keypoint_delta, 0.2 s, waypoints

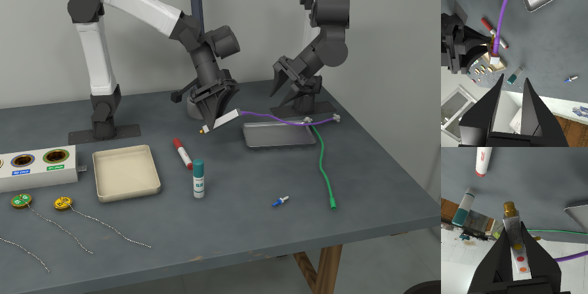R -18 624 1053, 35 72 -60, 52 39 77, 20. L 141 534 1027, -67 74 -8, 63 50 -60, 32. Camera 1537, 0 55 84, 100 -1 0

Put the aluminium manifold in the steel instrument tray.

R533493507494529531486519528 L535472513521499463516514452
